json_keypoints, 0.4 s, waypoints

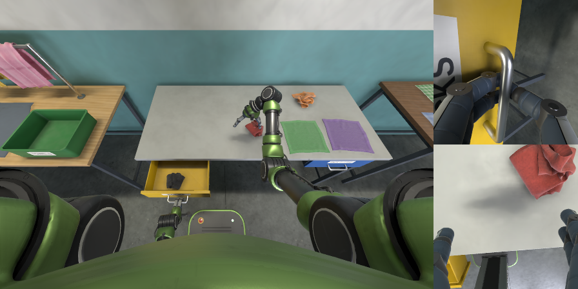R 632 -185 941, 0 0 -100, -1 -100 0, 126, tips 0 -75 145, 12 74 147, -12 74 146. L 245 225 679, 77 0 -64, -64 0 -77, 0, tips 0 1 143, 12 0 143, -12 -1 143. Base. Head 0 60. Camera 99 1 1637, 50 0 -87, 0 -100 0
{"right": {"points": [632.3, -184.5, 1060.6, 632.9, -111.5, 940.6, 631.9, -257.6, 940.6], "thumb": [0.0, -75.1, 145.4], "index": [11.5, 74.1, 146.6], "middle": [-11.5, 74.1, 146.5]}, "left": {"points": [153.0, 224.7, 755.8, 238.6, 224.9, 671.1, 251.4, 225.0, 686.4], "thumb": [0.0, 1.2, 142.7], "index": [11.5, -0.5, 143.4], "middle": [-11.5, -0.7, 143.2]}, "base": [0.0, 0.0, 0.000], "head": [-0.001, 1.047]}

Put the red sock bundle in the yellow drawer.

{"right": {"points": [678.1, -252.8, 1043.8, 676.8, -180.7, 923.4, 679.1, -326.2, 924.2], "thumb": [0.0, -75.0, 145.4], "index": [11.5, 74.0, 146.7], "middle": [-11.5, 74.0, 146.6]}, "left": {"points": [152.5, 224.4, 757.5, 237.9, 224.7, 672.6, 250.8, 224.8, 687.9], "thumb": [0.0, -25.2, 123.5], "index": [11.5, 17.2, 132.6], "middle": [-11.5, 16.7, 133.4]}, "base": [0.1, 0.0, 0.000]}
